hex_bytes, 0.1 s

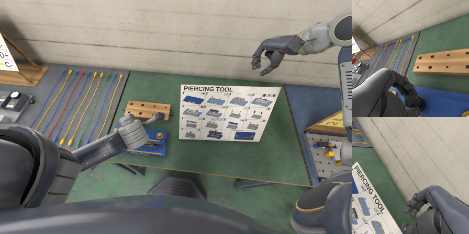R 283 370 380, 0 100 0, -37 0 93, 17, tips 15 31 125, 23 63 125, 6 63 125, -10 40 66, -21 39 60. L -173 606 257, 0 100 0, 57 0 -82, 17, tips 15 -29 125, 24 -61 126, 6 -61 125, -11 -43 56, -22 -42 51. Base. Head 8 62. Camera 764, 0 88 47, 100 0 0

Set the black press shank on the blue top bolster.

800800800800800800D248008008008008008008008008008008008008008008007FE8058018037FB9A3FA5800800800800800800800800800800800800800800800800800800800800
